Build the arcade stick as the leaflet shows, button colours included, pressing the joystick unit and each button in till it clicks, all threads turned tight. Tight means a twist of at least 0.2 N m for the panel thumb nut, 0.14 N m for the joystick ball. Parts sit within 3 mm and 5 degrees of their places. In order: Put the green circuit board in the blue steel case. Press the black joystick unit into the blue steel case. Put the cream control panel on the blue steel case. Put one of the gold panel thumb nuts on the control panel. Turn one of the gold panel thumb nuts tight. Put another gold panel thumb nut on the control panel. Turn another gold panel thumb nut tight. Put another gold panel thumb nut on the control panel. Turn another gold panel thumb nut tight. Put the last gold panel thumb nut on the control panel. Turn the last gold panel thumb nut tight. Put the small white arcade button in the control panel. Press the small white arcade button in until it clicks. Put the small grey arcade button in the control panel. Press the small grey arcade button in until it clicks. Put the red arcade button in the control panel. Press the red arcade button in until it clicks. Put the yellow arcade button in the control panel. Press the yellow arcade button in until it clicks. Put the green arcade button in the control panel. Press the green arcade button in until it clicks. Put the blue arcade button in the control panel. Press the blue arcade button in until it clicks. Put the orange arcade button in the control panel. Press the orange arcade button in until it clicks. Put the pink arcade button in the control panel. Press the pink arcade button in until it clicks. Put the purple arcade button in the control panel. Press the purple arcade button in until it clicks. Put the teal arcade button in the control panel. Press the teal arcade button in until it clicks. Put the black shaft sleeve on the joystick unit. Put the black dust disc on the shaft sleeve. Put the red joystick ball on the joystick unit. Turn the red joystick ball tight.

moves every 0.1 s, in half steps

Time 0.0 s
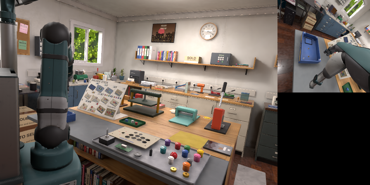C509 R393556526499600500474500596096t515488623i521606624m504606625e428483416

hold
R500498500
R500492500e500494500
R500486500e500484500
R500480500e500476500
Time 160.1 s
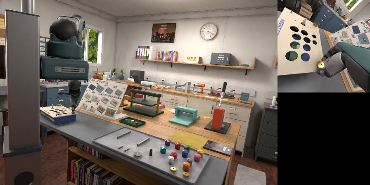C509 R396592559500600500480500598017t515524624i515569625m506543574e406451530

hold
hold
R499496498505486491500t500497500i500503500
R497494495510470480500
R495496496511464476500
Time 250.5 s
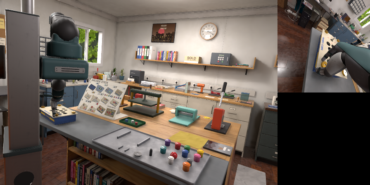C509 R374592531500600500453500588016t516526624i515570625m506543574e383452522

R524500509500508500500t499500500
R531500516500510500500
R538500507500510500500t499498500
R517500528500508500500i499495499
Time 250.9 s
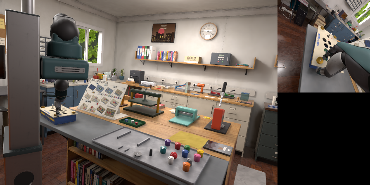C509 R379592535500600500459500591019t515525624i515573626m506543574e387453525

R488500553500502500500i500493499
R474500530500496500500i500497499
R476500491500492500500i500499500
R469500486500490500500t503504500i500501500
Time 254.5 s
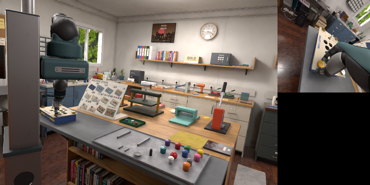C509 R376592536500600500456499590016t516525624i515569625m506543574e386453524

hold
R500496500507486492500t500496500i500503500
R498494499515472484500
R497496497518466480500
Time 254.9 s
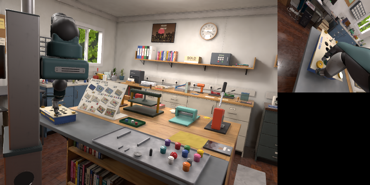C509 R376592536507599508444497583020t516522624i515571625m506543574e385452523

R497498495516466480500t500501500i500499500
R497500495516466480500t500508499i500493499m500500499
R497502495518468482500t500503500i500498500m501500500
R497504497512480489500t500510498i501491498m500500499
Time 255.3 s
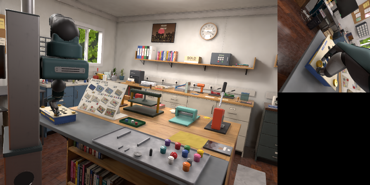C509 R376592536516596522427497568014t516526624i515568625m506543574e383454523

R499506498504492495500t500498501i500502501m500500501
hold
Rt500495501i499504501
R500500500
Rt500499500
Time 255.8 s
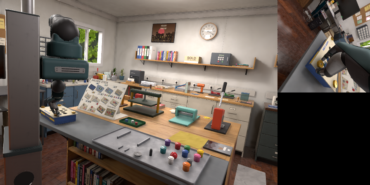C509 R376592536517596524424497565017t515524625i515569626m506543575e382455523

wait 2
R499502502t500506500i500494500
hold
R500500500499502502500t500506500i500494500
Rt500502500i501494500
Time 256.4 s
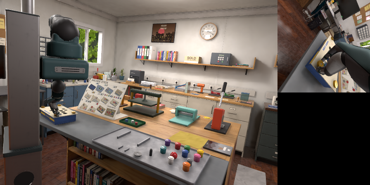C509 R375593536517596524425497566011t515528625i515565626m506543575e382455523

R500498500498502501500t501514496i502485496m500500498
Rt503528489i505472488m500500497
R500500500498504501500t505539481i507463479m500500497
R502500501494510507500i507464480m500500497
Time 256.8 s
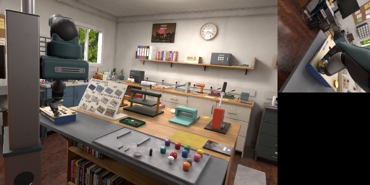C509 R375593536516596522426497567008t514530624i515562625m506544572e382455523

R501498502491518510500t506540481i507464480m500500497
R501498502490520512500t507539481m500500497
R503498503490520512500m500500497
R503498503490520512500
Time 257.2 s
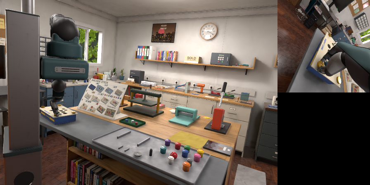C509 R375593536512598514435497576007t512530624i517561625m507544569e384454523

R503498503490520512500t509539481m500500497
R504498501492520512500
R504498501492520512500t511539481m500500497
R504498501492520512500
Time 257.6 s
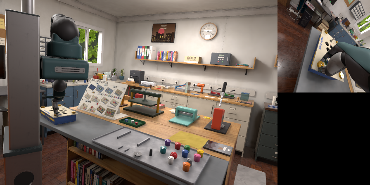C509 R375593536503600505449497586007t510531624i517561625m507544565e385454524

R504498501495518511500t513539481m500501498
R504498501495518511500
R504500501495518511500
R502500501495518511500
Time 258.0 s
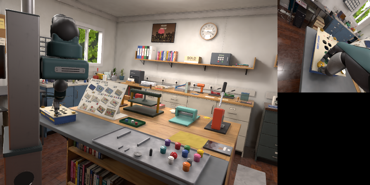C509 R375593536496600501459497591008t510530624i517561625m507545564e386454524

R502498501497518511500
R504500501497516511500t515539481i506464481m500500499
R504500501497516511500
R504498501497516511500
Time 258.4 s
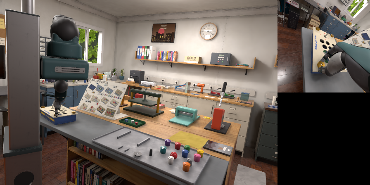C509 R375593536488599499471497596007t510531624i517562625m507545563e387455525

R504500501498516512500t517539480
R502500501498516512500
R501500502498514512500
R501500502499514510500
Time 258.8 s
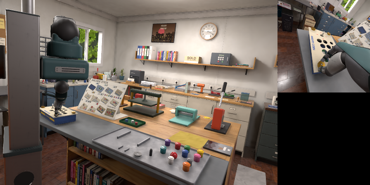C509 R376593536479598499483497599007t510531624i516562626m507545563e387456526

R501500502499512510500
R501500502500508506500
Rt517539480i507464481
hold
hold
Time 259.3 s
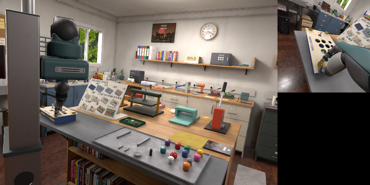C509 R376593536475597500489497599007t510531624i516562626m507545563e388457526

R501498502501498498500t511521493i503480493
R503498503502494494500t501500500i501500500
R501498502502492492500t499498500i500502500
R499498502502490492500t499496500i499504500
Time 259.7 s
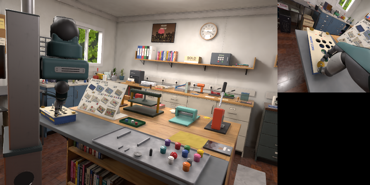C509 R376592536478598500485497599011t511529624i517564626m507545563e388456526

R498496501503478482500t501491499i499509499m500499503
R496494499506464475500t503490500i499509500m500499506
R494496498511458472500t504494500i500506499
R495498496512458472500t503499501i500501500m500500506
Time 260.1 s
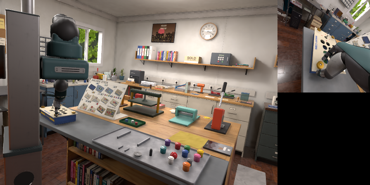C509 R376592536494600501462497593024t513520624i515573626m507544568e386453524

R495500496514458473500m500500506
R495500496516458474500t501505500i499496500m500500505
R495500494518458474500t502511498i501491498m500500502
R497500495520460477500t501503500i500497500m500500501
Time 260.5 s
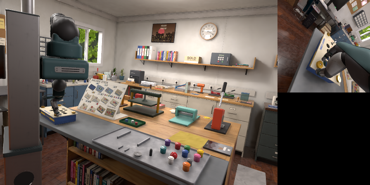C509 R375592536510599512438497578020t515522624i515571625m507543573e384453523

R497504495513476485500t501511498i501490498m500500499
R499506498t501518495i502483495m500500497
R500506500500500500500t499497501i499503501m500500501
Rt500494501i499506501
